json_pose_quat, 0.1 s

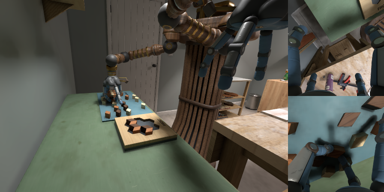R 637 -258 47, 0 1 -100, 100 -2 0, 27, tips 0 -23 179, 142 0 161, 0 23 179, -144 0 159. L 633 527 335, 0 0 -100, 0 -100 0, 195, tips 0 110 179, 110 0 179, 0 -110 179, -110 0 179. Base. Camera 1018 635 377, -58 -76 -30, -80 59 4
{"right": {"position": [0.637, -0.258, 0.047], "rotation": [0.002, -0.713, -0.701, -0.002], "gripper": 0.027, "thumb": [0.000, -0.023, 0.179], "index": [0.142, 0.000, 0.161], "middle": [0.000, 0.023, 0.179], "ring": [-0.144, 0.000, 0.159]}, "left": {"position": [0.633, 0.527, 0.335], "rotation": [0.001, -1.000, 0.000, 0.001], "gripper": 0.195, "thumb": [0.000, 0.110, 0.179], "index": [0.110, 0.000, 0.179], "middle": [0.000, -0.110, 0.179], "ring": [-0.110, 0.000, 0.179]}, "base": [0.000, 0.000, 0.000]}

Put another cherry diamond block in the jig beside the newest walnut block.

{"right": {"position": [0.637, -0.258, 0.060], "gripper": 0.011, "thumb": [0.000, -0.020, 0.178], "middle": [0.000, 0.019, 0.178], "ring": [-0.138, 0.000, 0.164]}}
